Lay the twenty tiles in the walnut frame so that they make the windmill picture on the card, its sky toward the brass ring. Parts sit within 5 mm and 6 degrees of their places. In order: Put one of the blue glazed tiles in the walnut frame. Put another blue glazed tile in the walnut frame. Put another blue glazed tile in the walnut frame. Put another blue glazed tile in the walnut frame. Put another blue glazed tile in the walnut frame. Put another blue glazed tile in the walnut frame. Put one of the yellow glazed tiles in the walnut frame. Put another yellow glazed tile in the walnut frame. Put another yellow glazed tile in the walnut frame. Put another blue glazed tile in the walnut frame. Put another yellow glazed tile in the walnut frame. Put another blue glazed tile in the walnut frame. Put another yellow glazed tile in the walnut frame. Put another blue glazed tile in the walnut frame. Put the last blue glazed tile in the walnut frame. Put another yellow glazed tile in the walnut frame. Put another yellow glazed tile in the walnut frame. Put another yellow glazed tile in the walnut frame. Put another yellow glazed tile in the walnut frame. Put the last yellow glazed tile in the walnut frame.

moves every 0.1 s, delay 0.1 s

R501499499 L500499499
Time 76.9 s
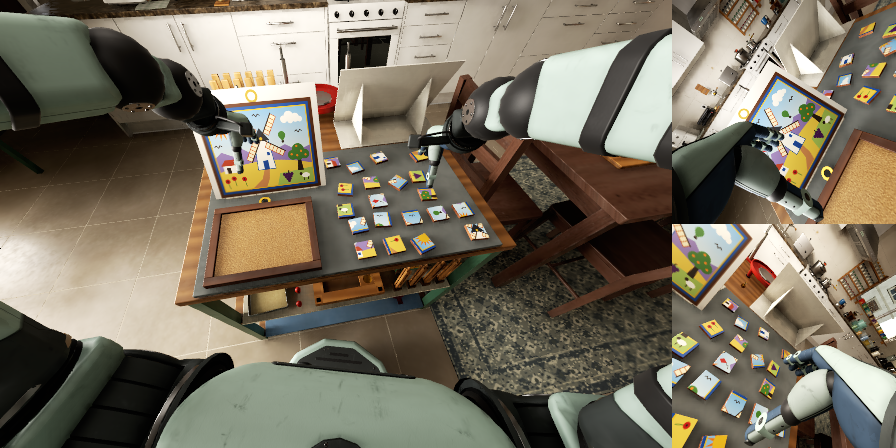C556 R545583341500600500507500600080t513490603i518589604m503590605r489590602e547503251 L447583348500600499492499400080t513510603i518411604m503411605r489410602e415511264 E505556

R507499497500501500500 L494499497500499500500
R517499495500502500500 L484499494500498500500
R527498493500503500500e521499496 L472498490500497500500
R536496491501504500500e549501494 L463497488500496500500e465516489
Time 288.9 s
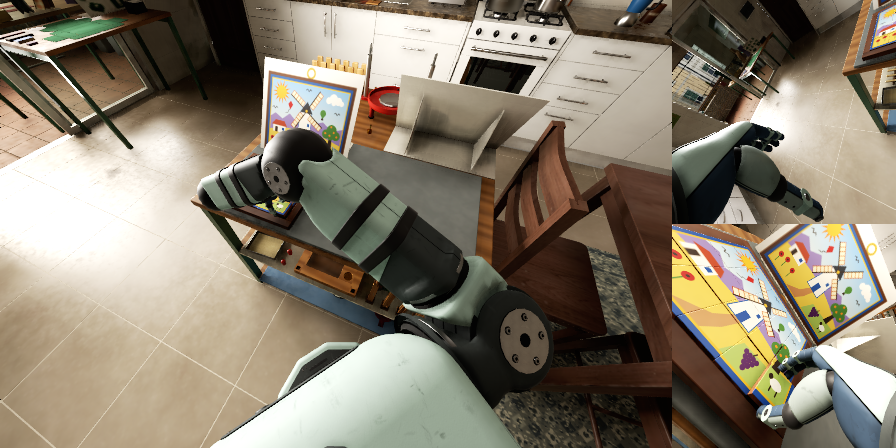C555 R454635357508600497540500592045t512509604i519567605m505567605r492535547e486550303 L365581268500600499563500422080t513510603i518411604m503411605r489410602e389539185 E470555

Rt500504500i500499500m500499500
R501502499502500501500t500499500i499500500m500501500r500499501
Rr500499500
R501501499t500499500i500501500m500501500
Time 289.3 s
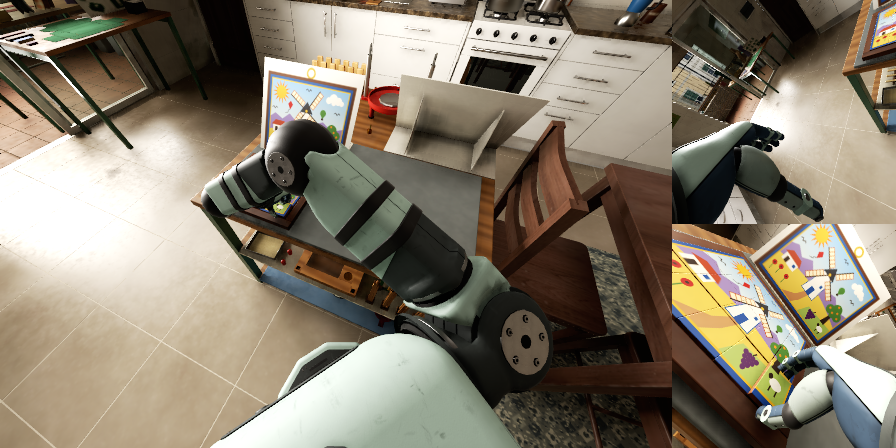C555 R454636356504600503539495592047t512508604i519568605m505568605r492536547e487547304 L365581268500600499563499422080t513510603i518411604m503411605r489410602e389539185 E470555

Rt500499500m500501500
Rt500497500i500504500m500504500
Rt500495500i500505500m500505500
Rt500494500i500506500m500506500
Rt500493500
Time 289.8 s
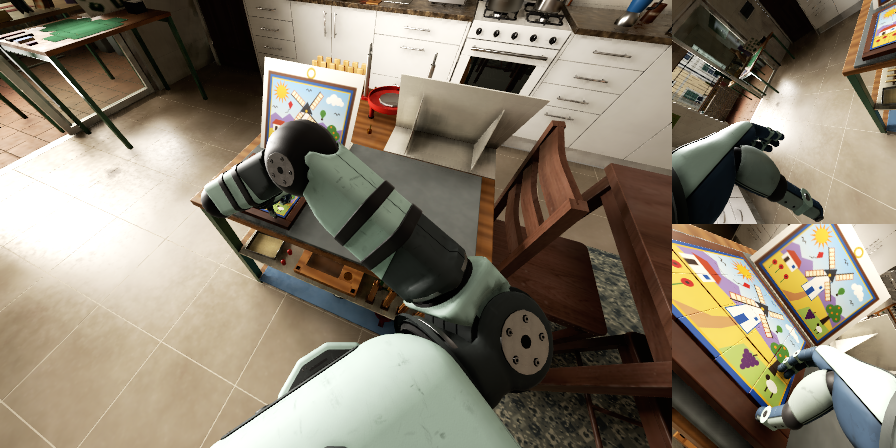C555 R454636356504600503539495592051t512507604i519571605m505571605r492535547e487548304 L365581268500600499563499422080t513510603i518411604m503411605r489410602e389539185 E470555

Ri500501500m500501500
Rt500493499i500499500m500499500
Ri500498500
hold
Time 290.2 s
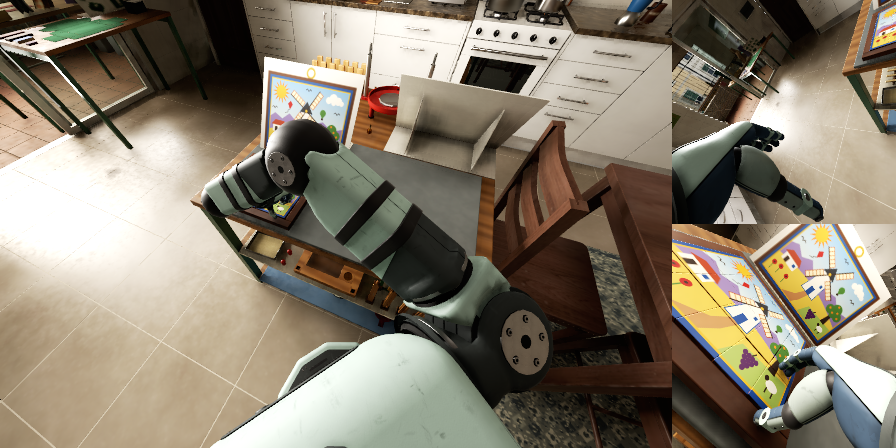C555 R454636356504600503539496592058t512504605i519574605m505575605r492535547e487547304 L365581268500600499563499422080t513510603i518411604m503411605r489410602e389539184 E470555

Rt499500500m500498500
R502499499t500501500i500503500m500502500r500499502
R502493499t500502501i500504500r500499505
R502484500i501504500r500500506
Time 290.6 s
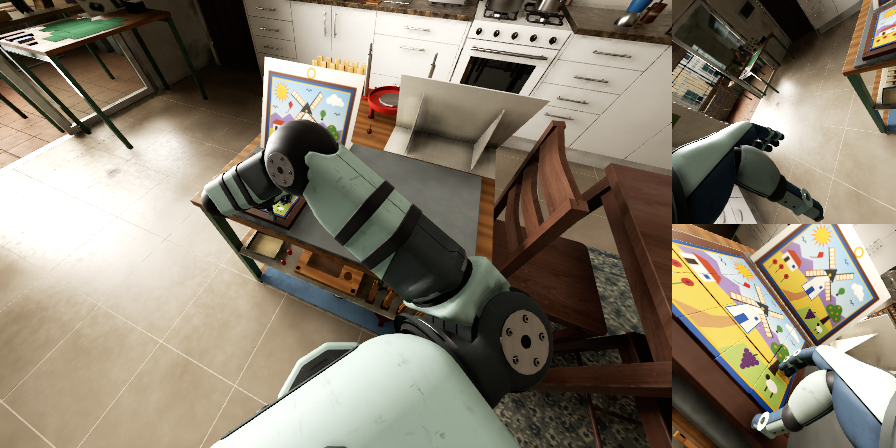C555 R454636356504600503539496592061t512500604i519574605m505575605r492535547e487547304 L365581268500600499563499422080t513510603i518411604m503411605r489410602e389539185 E470555

R508474501t500497500i501505500m500505500r500499505
R516469501t500494500i501507500m500507500r500500504
R529467503499500501500t500490499i500508500m500510500e528471508
R539470505t501491499i500506500m500510500
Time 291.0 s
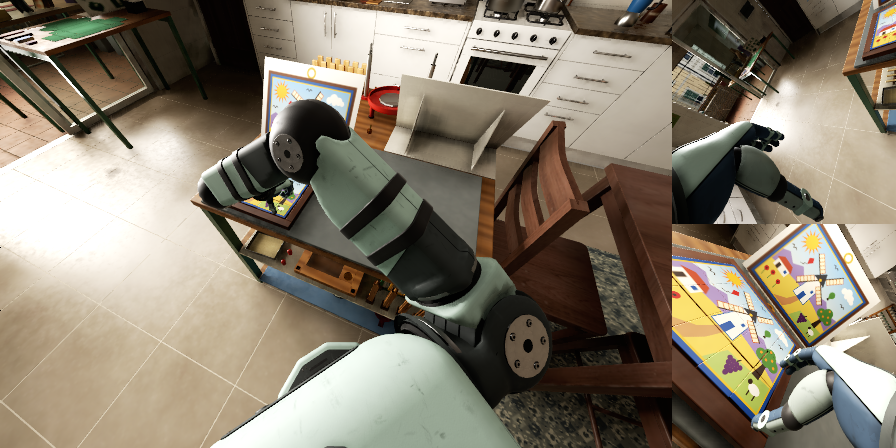C555 R457627356504600503539496592068t512499604i520580605m505580605r492534554e492540303 L365581268500600499563499422080t513510603i518411604m503411605r489410602e389539184 E470555

R546473507499500502500i500506499
R548475506498500503500
R549477506t500499500
R549480506499499502500
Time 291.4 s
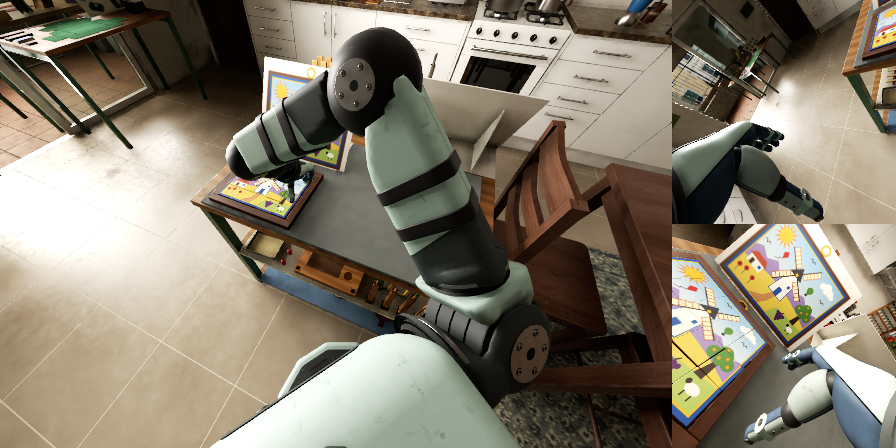C555 R474615359501600501540499592080t513490603i520588605m505589605r492534555e509527307 L365581268500600499563499422080t513510603i518411604m503411605r489410602e389539184 E470555

R544487506
R536493505
R524497503
R515498501
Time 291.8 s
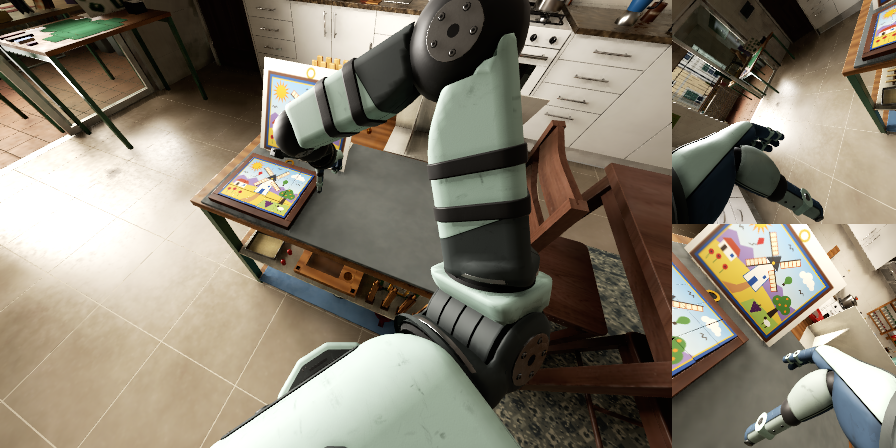C555 R492609362499600500539500592080t513489603i520589604m505590605r492534555e526520308 L365581268500600499563500422080t513510603i518411604m503411605r489410602e388539184 E470555

R507499500
hold
hold
hold
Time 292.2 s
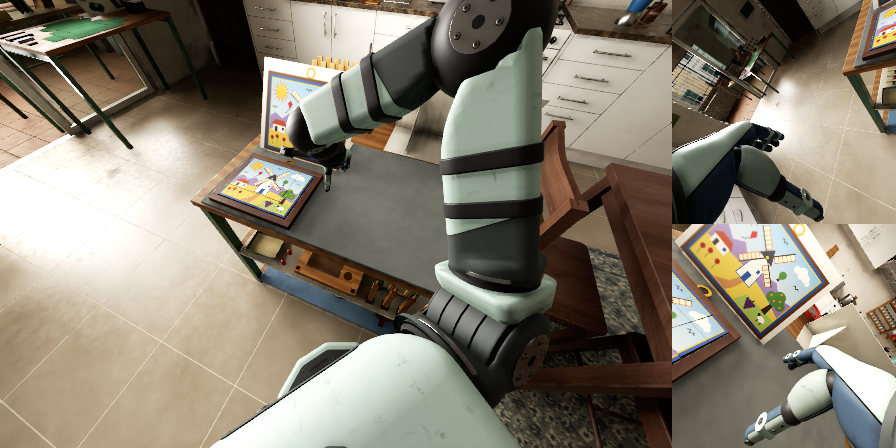C555 R496609362499600500539500592080t513490603i520589604m505590605r492534555e530519308 L365581268500600499563499422080t513510603i518411604m503411605r489410602e389539184 E470555

hold
hold
hold
hold
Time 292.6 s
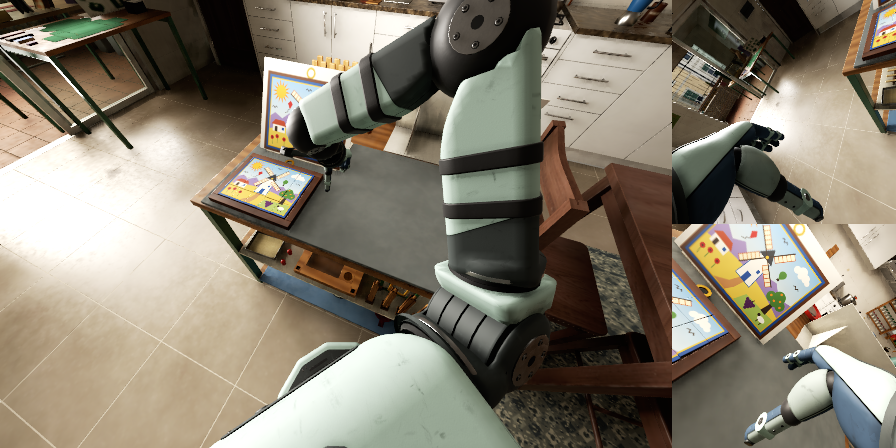C555 R496609362500600500539500592080t513490603i520589604m505590605r492534555e530519308 L365581268500600499563499422080t513510603i518411604m503411605r489410602e389539184 E470555

hold
hold
